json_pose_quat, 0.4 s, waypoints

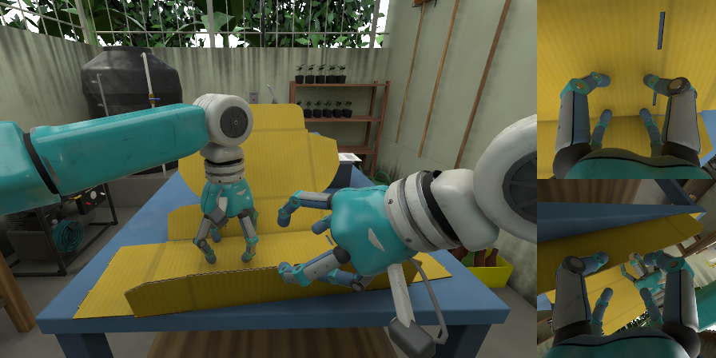R 407 -44 92, 53 55 -65, 31 58 75, 66, tips 0 -41 124, 38 0 123, 0 38 123, -39 0 123. L 509 66 15, 0 0 -100, -74 67 0, 66, tips 0 39 123, 37 0 123, 0 -41 123, -38 0 123. Base. Head 0 22. Camera 168 0 277, 93 0 -38, 0 -100 0
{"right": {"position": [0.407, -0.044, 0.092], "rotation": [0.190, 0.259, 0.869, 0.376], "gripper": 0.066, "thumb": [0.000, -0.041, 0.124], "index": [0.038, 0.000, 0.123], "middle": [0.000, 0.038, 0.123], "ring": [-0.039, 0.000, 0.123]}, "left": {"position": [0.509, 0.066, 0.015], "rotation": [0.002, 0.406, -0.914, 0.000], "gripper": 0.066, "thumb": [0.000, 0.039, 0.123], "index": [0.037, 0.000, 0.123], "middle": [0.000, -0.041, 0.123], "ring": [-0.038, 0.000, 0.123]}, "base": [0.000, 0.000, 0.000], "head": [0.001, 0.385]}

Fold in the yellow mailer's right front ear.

{"right": {"position": [0.376, -0.045, 0.091], "rotation": [0.189, 0.258, 0.869, 0.377], "gripper": 0.065, "thumb": [0.000, -0.039, 0.123], "index": [0.039, 0.000, 0.123]}, "left": {"position": [0.507, 0.068, 0.006], "rotation": [0.006, 0.405, -0.914, -0.008], "gripper": 0.049, "thumb": [0.000, 0.040, 0.123], "index": [0.044, 0.000, 0.124], "middle": [0.000, -0.032, 0.123], "ring": [-0.038, 0.000, 0.124]}, "head": [-0.002, 0.386]}
